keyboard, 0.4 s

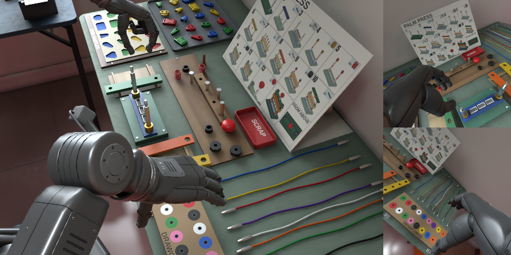R -30 538 323, 0 100 0, 86 0 51, 96, tips 15 -12 123, 21 106 124, 4 106 125, -13 107 122, -28 104 102. L -138 609 827, 10 94 -33, -96 1 -28, 29, tips 15 -24 125, 24 -68 126, 7 -68 125, -10 -40 66, -21 -39 60. Camera 784, -1 74 67, 100 1 0

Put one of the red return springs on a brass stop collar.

L> d55 f57 w45 i11 j4
